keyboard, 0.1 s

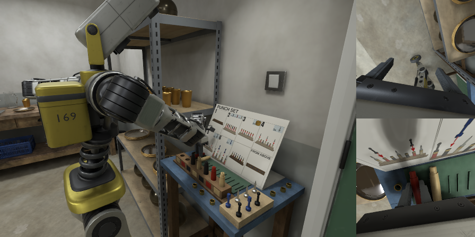R 109 464 893, 6 100 4, 51 0 -86, 20. L -454 338 1020, 0 100 0, 100 0 -8, 110. Base. Camera 482, 0 28 96, 100 2 0

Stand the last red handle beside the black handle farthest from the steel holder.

R> r1 x20
